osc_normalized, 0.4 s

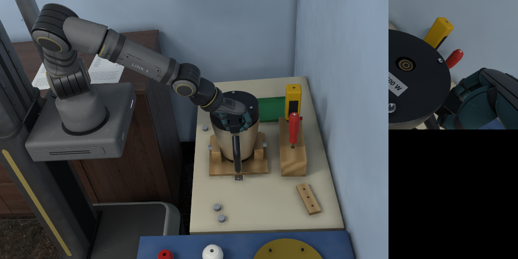R 520 -103 201, 0 9 -100, 100 2 0, 21, tips 12 21 105, 17 54 105, 3 55 105. Base. Camera 550 -928 952, -13 73 -67, 99 6 -13

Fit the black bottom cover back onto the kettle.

[0.004, -0.002, 0.002, 0.016, -0.008, 0.000, 0.86, 0.000, 0.000, 0.000, 0.000, 0.000, 0.000, 0.000, 0.000, 0.000, 0.000, 0.000, 0.000]
